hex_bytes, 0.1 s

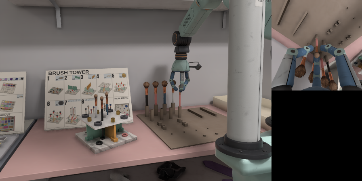R 225 208 1039, -1 100 -1, -88 -1 -48, 22, tips 0 -19 146, 17 9 147, -16 10 146. Base. Camera 369, 0 20 98, 100 2 0

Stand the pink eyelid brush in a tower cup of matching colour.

80480480E800800800E6580082380D7E97EF80181C7E4802800800800
